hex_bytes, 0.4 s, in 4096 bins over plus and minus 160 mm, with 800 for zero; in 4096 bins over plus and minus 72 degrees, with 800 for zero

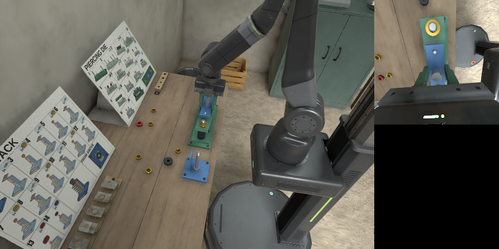R 121 664 791, 0 100 1, 98 0 -21, 40. Base. Camera 775, 4 70 71, 100 -6 0

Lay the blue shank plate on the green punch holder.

8017FE7FF8068017FF807800800800
